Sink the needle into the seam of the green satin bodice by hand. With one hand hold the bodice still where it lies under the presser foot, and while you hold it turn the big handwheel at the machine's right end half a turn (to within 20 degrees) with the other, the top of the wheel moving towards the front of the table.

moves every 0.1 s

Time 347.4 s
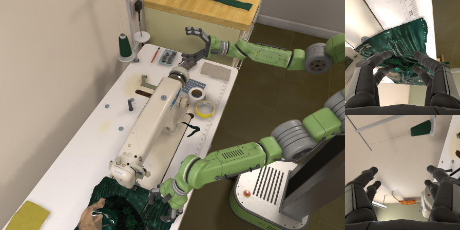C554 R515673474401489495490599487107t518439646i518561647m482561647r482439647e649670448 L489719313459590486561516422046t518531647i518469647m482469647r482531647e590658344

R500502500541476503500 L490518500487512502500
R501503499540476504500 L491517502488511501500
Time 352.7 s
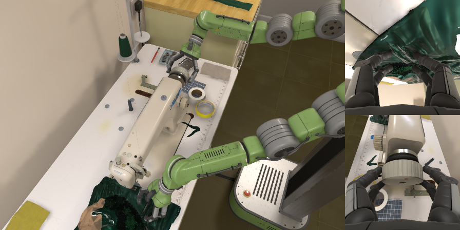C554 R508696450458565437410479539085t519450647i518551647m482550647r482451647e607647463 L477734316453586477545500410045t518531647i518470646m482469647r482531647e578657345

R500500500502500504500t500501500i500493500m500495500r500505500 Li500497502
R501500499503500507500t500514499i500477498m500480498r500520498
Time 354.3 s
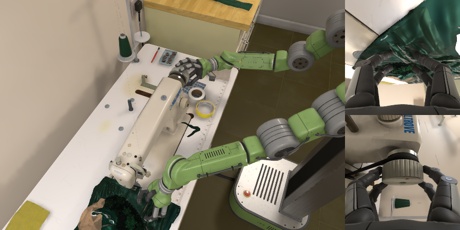C554 R508696450409497458504400498081t519452646i518549646m482544647r482456647e633671453 L477734316453586477544500410045t518531647i518470647m482469647r482531647e578657345

R503503499503500507500 Li500494501
Li500494501
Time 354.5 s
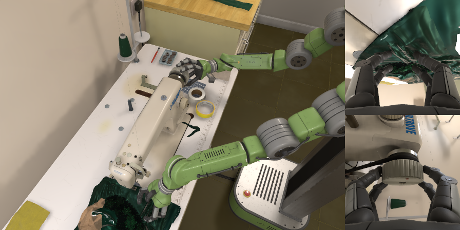C554 R508696450410493458509401496081t519452646i518549646m482544647r482456647e632669453 L477734316453586477544500410045t519531647i518469647m482469647r482531647e578657345

hold
hold
Rt500514499i500477498m500479497r500520497 Lt500501500
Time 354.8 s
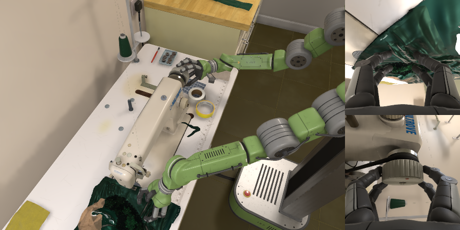C554 R508696450410493458510401496081t519452646i518549646m482544647r482456647e632669453 L477734316453585477544500410046t519530646i518469647m482469647r482531647e578657345

R503502499500500499500t500501500i500500501m500500501r500500501
R503502499498501496500t500499500i500501500m500501500r500499500
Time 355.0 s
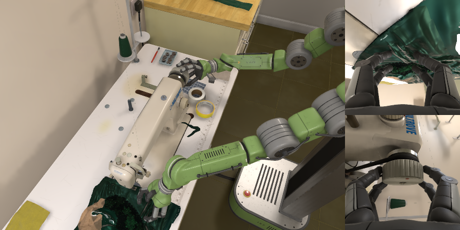C554 R508696450409493458509401496084t519451646i518551647m482547647r482455647e632670453 L477734316453585477544500410046t519531646i518469646m482469647r482531647e578657345

R503501498496500491500t500498500i500501500m500501500r500499500
R502499498492499483500t500498500i500501500m500500499r500498500 Lt499501500
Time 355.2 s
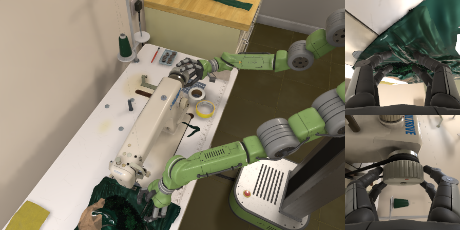C554 R509697449409499458501400499086t519450646i518552646m482549647r482454647e634670453 L477734316453585477544500410046t519531646i518469646m482469647r482531647e578657345

R500498499489500475500t500497500i500501500m500500499r500498500
R499497500487500470500t500495500i500505500m500506500r500490500
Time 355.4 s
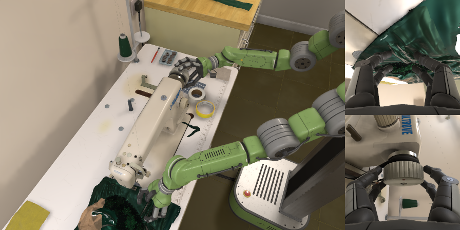C554 R509696449410513457482402508089t519448646i518553647m482550646r482453647e636671452 L477734316453585477544501410047t518531646i518469646m482469647r482531647e578657345

R499496501486500467500m500506500r500491499 L502505501
R498496502485500464500i500502500m500505500r500494499 Lt500500501
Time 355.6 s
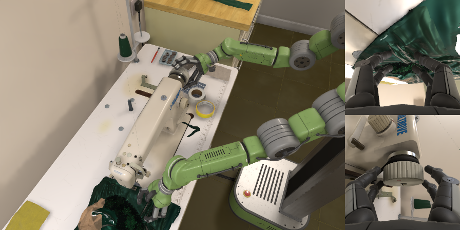C554 R509696449416529455460410518095t519445646i518556647m482555647r482446647e635670452 L477734316453585478544501410047t518532646i518469646m482469647r482531647e578657345

R498497502485501462500t499500500i500499500m500501500
R497497502484501461500 Lt501499500
